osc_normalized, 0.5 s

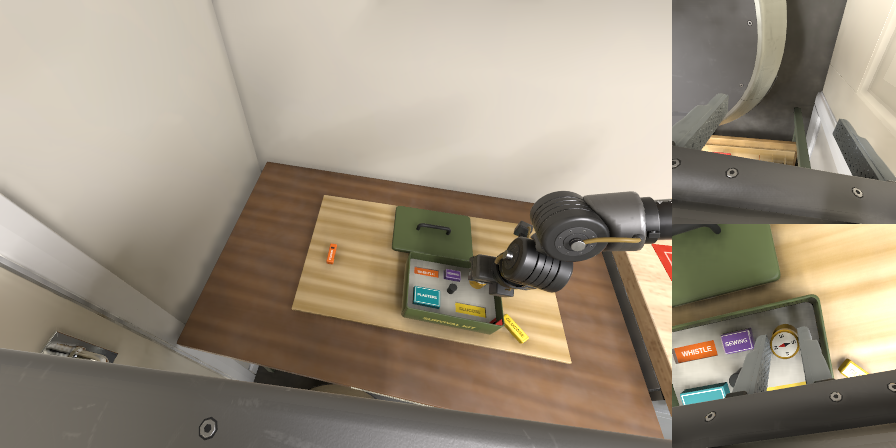R 445 -285 900, 33 -3 -94, -8 -100 0, 29. L 72 274 425, 9 0 -100, 21 98 2, 110. Camera 122 8 1519, 57 7 -82, 12 -99 0

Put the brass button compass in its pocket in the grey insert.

[0.006, -0.004, -0.092, 0.000, 0.000, 0.000, 0.51, 0.000, 0.000, 0.000, 0.000, 0.000, 0.000, -1.00]
